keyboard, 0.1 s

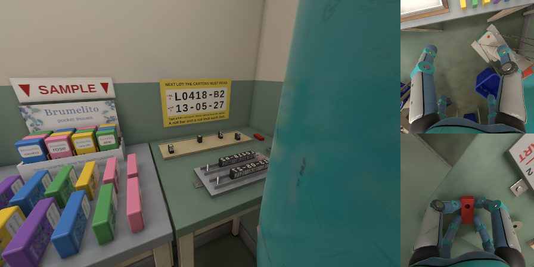R 347 269 449, -1 100 0, -37 0 93, 31, tips 0 -22 122, 22 0 122, 0 22 122, -22 0 122. L -351 -61 -95, 0 100 0, 50 0 86, 126, tips 0 73 123, 73 0 123, 0 -73 123, -73 0 123. Base. Head -60 22. Camera 284, 0 37 93, 100 0 0

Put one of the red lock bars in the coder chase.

R> r7 s1 x16 thumb 0 -2 2 index 4 0 3 middle 0 3 2 ring -4 0 2
